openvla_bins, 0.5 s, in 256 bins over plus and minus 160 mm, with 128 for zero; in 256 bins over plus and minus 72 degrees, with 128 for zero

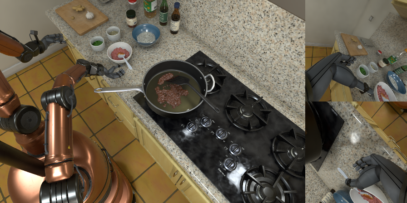R -170 -181 1126, 85 -46 24, 10 60 79, 37, tips 13 15 105, 17 65 106, 4 64 105, -10 63 102. L -467 -325 1049, 87 -20 45, 48 56 -68, 81, tips 13 10 103, 18 -89 104, 3 -89 105, -11 -90 102. Camera 962, -1 -49 -87

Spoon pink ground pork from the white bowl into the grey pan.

129 130 132 130 128 133 103 128 129 128 128 126 128 128 126 127 128 128 128 128 128 128 128 128 128 255 128 128 128 128 128 128 128 128 128 128 128 128
